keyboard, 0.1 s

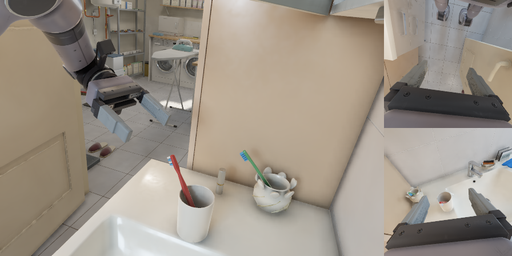R -69 200 442, 76 39 -53, -57 1 -82, 94. L -522 88 640, 0 100 0, -94 0 34, 94. Camera 427, 4 41 91, 100 -10 0

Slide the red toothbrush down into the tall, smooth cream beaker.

R> a1 s1
